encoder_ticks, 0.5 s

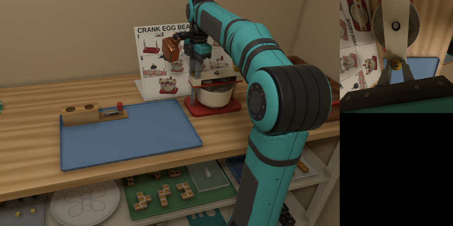R joints 1 -4 99 0 85 -108, 617 -12 163, 0 0 -100, -96 -29 0, 26. Camera -332 316 662, 80 -20 -57, -22 -97 3
2063,2002,3169,2051,3018,816,26

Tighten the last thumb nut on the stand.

2063,2000,3172,2048,3016,1638,15
